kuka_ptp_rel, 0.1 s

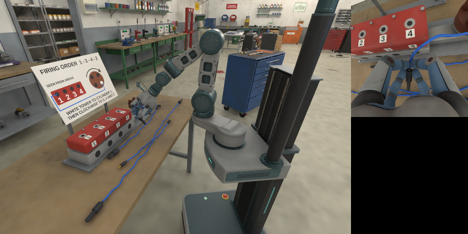R joints 51 -26 -11 146 -9 8 149, 518 -233 141, 60 -10 -80, -79 -22 -57, 14, tips 0 -13 155, 15 0 155, 0 20 157, -22 0 158. Torso joints 573. Base. Camera 393 672 617, -9 -87 -49, -99 10 0

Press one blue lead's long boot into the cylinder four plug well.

PTP_REL {A1 3.90, A2 -5.42, A3 0.51, A4 -0.05, A5 0.28, A6 -3.12, A7 -0.25}
GRIP(0.0)
